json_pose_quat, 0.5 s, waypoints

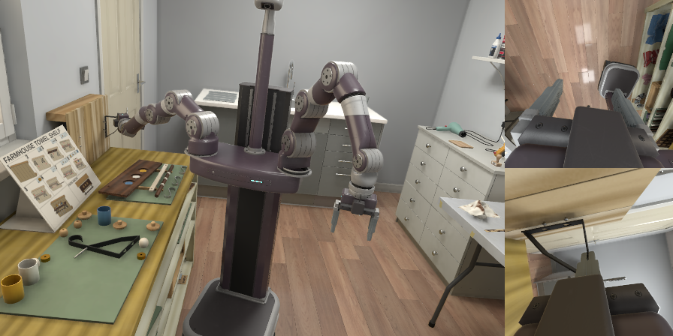R -318 -826 210, -69 -73 0, 0 0 100, 2. L 336 414 207, 0 0 -100, 0 -100 0, 94. Base. Camera 1317 332 739, -90 -22 -37, -27 96 10
{"right": {"position": [-0.318, -0.826, 0.210], "rotation": [0.659, 0.656, -0.261, -0.260], "gripper": 0.002}, "left": {"position": [0.336, 0.414, 0.207], "rotation": [0.001, -1.000, 0.000, 0.000], "gripper": 0.094}, "base": [0.000, 0.000, 0.000]}

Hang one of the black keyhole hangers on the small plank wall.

{"right": {"position": [-0.314, -0.837, 0.211], "rotation": [0.657, 0.655, -0.264, -0.263], "gripper": 0.000}, "left": {"rotation": [0.000, -1.000, 0.000, 0.000]}}
